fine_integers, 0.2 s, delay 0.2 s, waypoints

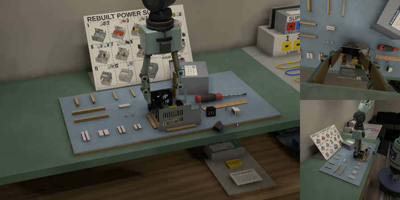R 634 150 97, 0 0 -100, -46 -89 0, 86. Base. Camera -385 1157 816, 65 -61 -46, -69 -72 -3
63408,15041,9653,-30486,7488,50,8588,0,0,0

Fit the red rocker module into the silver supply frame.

63458,15056,9906,-30474,7490,42,8590,-14,-18,4
